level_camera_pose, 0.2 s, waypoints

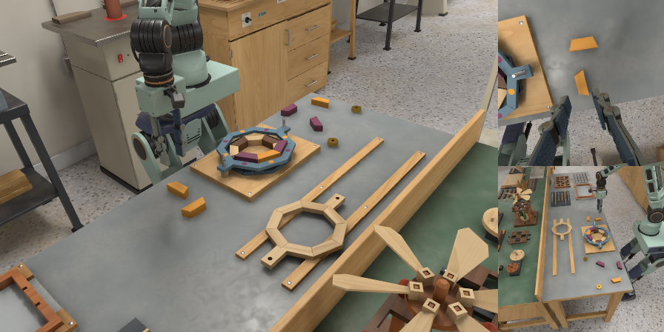R -215 538 861, -1 100 0, -63 0 -77, 38. Base. Camera 662, -3 56 83, 100 5 0
R446635465499600500437500423038 B500500500

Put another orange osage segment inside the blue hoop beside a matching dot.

R447644465
